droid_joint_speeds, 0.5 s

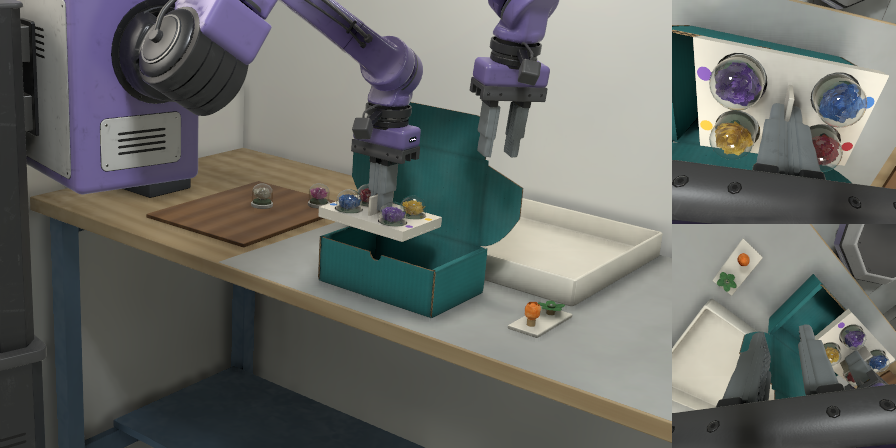R joints 147 0 -10 91 31 -67 -64, 544 -289 265, 0 10 -100, -92 39 3, 30. L joints 117 -20 41 66 -15 -68 89, 494 -103 142, -1 1 -100, -23 97 1, 3. Torso joints 794. Base. Camera -554 -1283 614, 60 74 -31, 78 -62 5

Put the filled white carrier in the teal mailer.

[-0.36, 0.12, 0.20, -0.56, -0.09, -0.26, -0.39, 0.68, -0.12, -0.01, 0.11, -0.15, -0.12, -0.13, 0.08, 1.00, -0.001, 0.000, 0.000, 0.000]
